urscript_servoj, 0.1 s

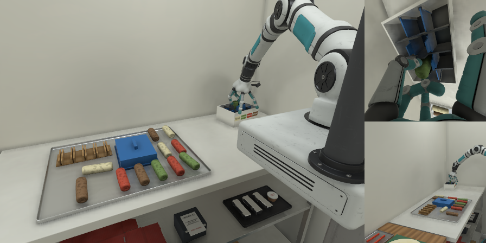R joints 23 58 69 14 38 -149, 756 -248 978, 31 3 -95, -44 89 -11, 95, tips 0 -25 147, 111 -36 130, 69 95 129, -14 20 146, 20 6 93. Torso joints 809. Base. Camera -226 537 1375, 84 -38 -39, -41 -91 0
servoj([0.3933, 1.0132, 1.2013, 0.2444, 0.6593, -2.6090])
rq_move(102)
set_thumb([0.000, -0.025, 0.147])
set_index([0.111, -0.036, 0.130])
set_middle([0.069, 0.095, 0.129])
set_ring([-0.014, 0.020, 0.146])
set_little([0.020, 0.006, 0.093])
set_torso([0.809])
set_base([0.000, 0.000, 0.0000])

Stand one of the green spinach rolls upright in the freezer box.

servoj([0.3934, 1.0196, 1.1986, 0.2457, 0.6545, -2.6102])
rq_move(126)
set_thumb([0.000, -0.021, 0.145])
set_index([0.111, -0.037, 0.129])
set_ring([-0.012, 0.014, 0.144])
set_base([0.000, 0.000, -0.0002])
